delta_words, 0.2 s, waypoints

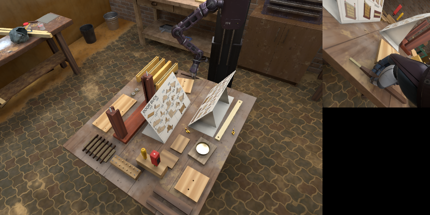R 199 1225 1354, 0 100 0, -49 0 -87, 9, tips 13 29 104, 20 51 105, 5 51 105, -8 35 48, -16 30 49. Base. Camera 1232, -6 77 64, 100 8 0

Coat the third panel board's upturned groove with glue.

R left 1 up 26 near 2 close 9t502516494i499492497m500492497r500500500l501500500
